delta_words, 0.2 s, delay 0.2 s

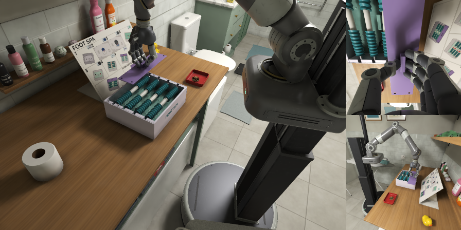R -109 538 927, -2 100 1, -87 -3 50, 8, tips 0 -18 175, 30 12 178, 0 14 178, -30 12 178. Base. Camera 731, 4 69 72, 100 -6 0

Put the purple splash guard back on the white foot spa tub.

R left 42 down 29 near 84 tipnear 1 close 8t500516493i500492497m500489496r500492497 B500500500
